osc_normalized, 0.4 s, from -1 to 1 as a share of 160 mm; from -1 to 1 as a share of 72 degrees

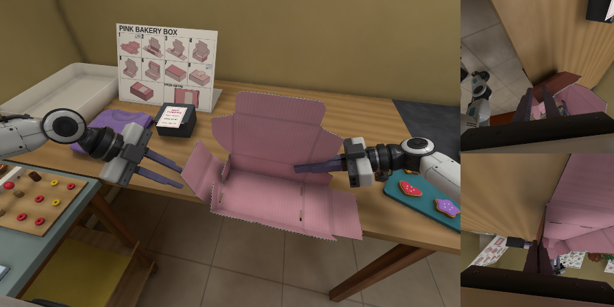R 570 -79 913, 1 90 -43, -100 1 1, 3. L 440 222 937, 26 -62 -74, 91 -9 40, 25. Base. Head 13 46. Camera 147 19 1375, 67 16 -72, 23 -97 0

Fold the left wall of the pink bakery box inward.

[0.000, 0.000, 0.000, 0.000, 0.000, 0.000, 1.00, -0.116, -0.368, 0.028, 0.128, -0.121, 0.041, -0.48, 0.000, 0.000, 0.000, 0.000, 0.000]
